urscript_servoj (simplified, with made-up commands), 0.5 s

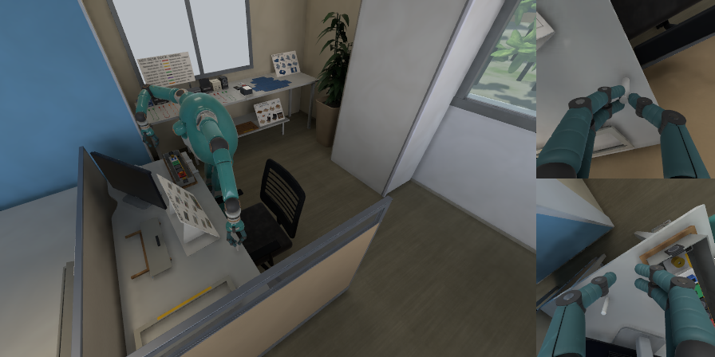R joints 81 77 -80 128 -96 75 100, 351 -240 892, 0 0 -100, -87 50 0, 25, tips 0 -22 146, 12 21 146, -12 20 146. L joints 50 99 -121 51 -5 39 71, 166 841 815, 11 18 -98, -86 52 0, 3, tips 0 11 145, 12 -9 147, -12 -9 147. Torso joints 478. Base. Camera 348 1486 1815, -38 -65 -66, -85 53 -3
right: servoj([1.4059, 1.3446, -1.4026, 2.2401, -1.6668, 1.3062, 1.7390])
right: rq_move(205)
right: set_thumb([0.000, -0.022, 0.146])
right: set_index([0.012, 0.021, 0.146])
right: set_middle([-0.012, 0.020, 0.146])
left: servoj([0.8749, 1.7360, -2.1113, 0.8903, -0.0805, 0.6771, 1.2367])
left: rq_move(249)
left: set_thumb([0.000, 0.011, 0.145])
left: set_index([0.012, -0.009, 0.147])
left: set_middle([-0.012, -0.009, 0.147])
set_torso([0.478])
set_base([0.000, 0.000, 0.0000])

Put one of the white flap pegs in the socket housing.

right: rq_move(206)
right: set_thumb([0.000, -0.021, 0.146])
right: set_middle([-0.012, 0.021, 0.146])
left: servoj([0.9883, 1.8373, -2.1128, 0.9568, -0.2491, 0.7136, 1.3148])
left: rq_move(255)
left: set_thumb([0.000, 0.005, 0.143])
left: set_index([0.012, -0.004, 0.145])
left: set_middle([-0.012, -0.003, 0.145])
set_base([0.000, 0.000, -0.0001])
